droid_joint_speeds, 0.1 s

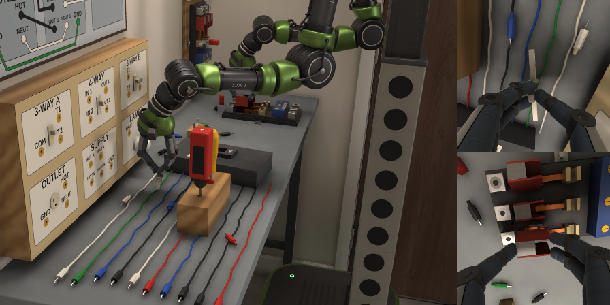R joints -18 -21 117 -14 -61 -159, 378 -153 935, -4 -3 -100, -100 2 4, 41, tips 0 -29 145, 12 29 147, -12 29 147. L joints 40 1 94 20 -64 145, 441 479 916, -5 -1 -100, 99 15 -5, 0, tips 0 9 145, 12 -5 147, -12 -9 147. Torso joints 782. Base. Camera -35 1703 1492, 22 -90 -38, -97 -25 4

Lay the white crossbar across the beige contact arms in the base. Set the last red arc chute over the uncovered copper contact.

[0.02, 0.02, -0.05, 0.03, 0.01, -0.04, 0.79, 0.000, 0.000, 0.000, 0.000, 0.000, 0.000, 0.000, 0.000, 0.000, 0.00, 0.00, 0.00, 0.00, 0.00, 0.00, 1.00, 0.000, 0.000, 0.000, 0.000, 0.000, 0.000, 0.000, 0.000, 0.000, 0.000, 0.000, 0.000, 0.00]
